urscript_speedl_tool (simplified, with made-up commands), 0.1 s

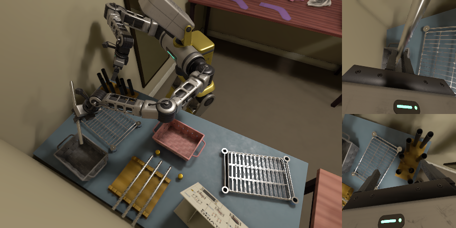R -333 733 801, -50 87 -4, -8 0 100, 110. L -469 766 506, -72 70 -3, 53 57 63, 15. Base. Camera 986, -2 82 57, 100 2 0

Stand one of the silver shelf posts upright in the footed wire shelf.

right: speedl(in_tool([0.000, 0.000, 0.000, 0.00, 0.00, 0.00]), a=5)
right: rq_move(0)
left: speedl(in_tool([0.217, 0.055, 0.107, 0.00, 0.51, -1.16]), a=5)
left: rq_move(236)
set_base([0.000, 0.000, 0.00])
